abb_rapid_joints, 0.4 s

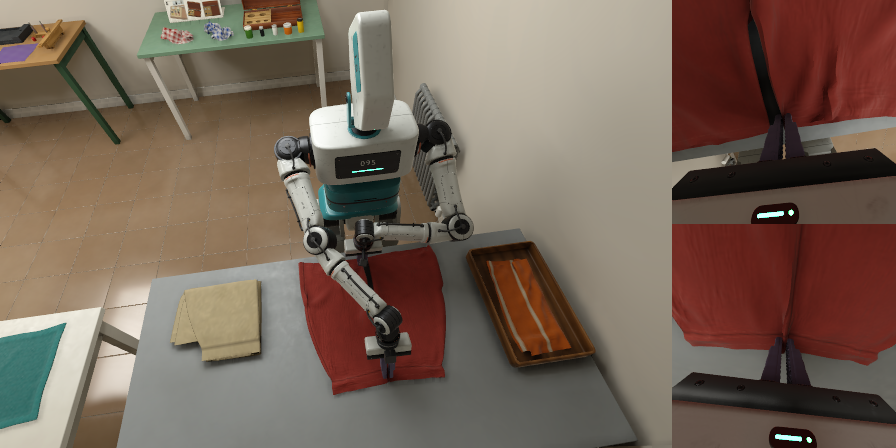R joints 69 -9 -67 29 45 -67 -140, 676 -17 19, 35 0 -94, 2 100 1, 9. L joints 60 8 -89 108 67 -95 97, 270 -32 16, -11 0 -99, -2 -100 0, 5. Torso joints 383. Base. Camera 869 -157 1143, -58 4 -82, 12 99 -4
T_ROB_R: MoveAbsJ [68.8,-8.7,-67.3,29.2,45.3,-67.3,-140.1], vmax, fine, tool0;
T_ROB_R: g_MoveTo 9.0;
T_ROB_L: MoveAbsJ [60.2,8.4,-88.8,107.5,66.9,-94.7,96.6], vmax, fine, tool0;
T_ROB_L: g_MoveTo 5.2;
Set_torso [383.1];
Set_base [0.0,0.0,0.0];

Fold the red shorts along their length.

T_ROB_R: MoveAbsJ [68.7,-8.9,-67.3,28.5,45.4,-67.0,-140.3], vmax, fine, tool0;
T_ROB_R: g_MoveTo 4.6;
T_ROB_L: MoveAbsJ [60.3,8.7,-88.7,107.7,67.0,-94.8,96.5], vmax, fine, tool0;
T_ROB_L: g_MoveTo 12.5;
Set_base [-0.1,0.0,0.0];
